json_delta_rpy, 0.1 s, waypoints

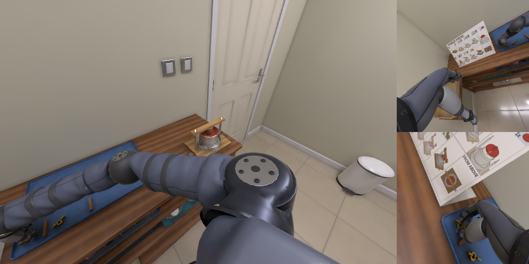R 660 124 876, 0 0 -100, 96 28 0, 10, tips 16 33 124, 24 59 125, 6 57 125, -10 40 61, -21 39 55. L 310 461 1235, 0 0 -100, -100 0 0, 96, tips 15 12 123, 21 -106 124, 4 -106 125, -13 -107 122, -28 -104 102. Base. Head -59 39. Camera 95 -73 1441, 41 -67 -63, -85 -52 0

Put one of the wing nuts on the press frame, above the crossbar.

{"right": {"position": {"x": 0.1, "y": -0.4, "z": 6.5}, "rotation": {"roll": 0.2, "pitch": 0.6, "yaw": -0.5}, "grip": 0.00, "thumb": {"thumb_x": 0.1, "thumb_y": 10.0, "thumb_z": -3.3}, "index": {"index_x": -1.0, "index_y": -6.0, "index_z": -2.0}, "middle": {"middle_x": 0.0, "middle_y": -4.2, "middle_z": -2.3}, "ring": {"ring_x": -0.1, "ring_y": 0.1, "ring_z": -1.2}, "little": {"little_x": 0.3, "little_y": 0.0, "little_z": -0.8}}, "left": {"position": {"x": -0.4, "y": -0.6, "z": 0.3}}}
